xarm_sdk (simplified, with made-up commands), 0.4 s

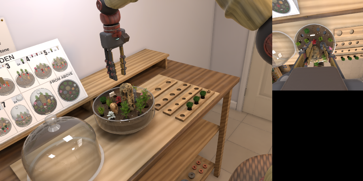R 657 -314 239, 1 1 -100, -42 -91 -1, 42. Camera 223 422 644, 38 -77 -51, -92 -39 -9
arm.set_servo_cartesian([656.5, -314.4, 238.6, -179.5, -0.1, -25.0])
arm.set_gripper_position(271)

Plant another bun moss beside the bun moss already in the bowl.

arm.set_servo_cartesian([568.3, -350.1, 226.6, -180.0, 0.4, -59.2])
